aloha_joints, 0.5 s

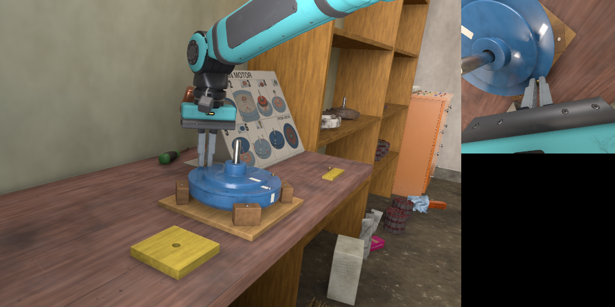R joints 24 4 104 0 71 20, 633 -251 77, 1 0 -100, 70 71 1, 7. Camera 182 353 297, 52 -81 -26, -83 -55 7
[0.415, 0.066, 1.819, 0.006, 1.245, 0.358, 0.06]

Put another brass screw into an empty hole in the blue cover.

[0.410, 0.072, 1.818, 0.006, 1.246, 0.362, 0.00]
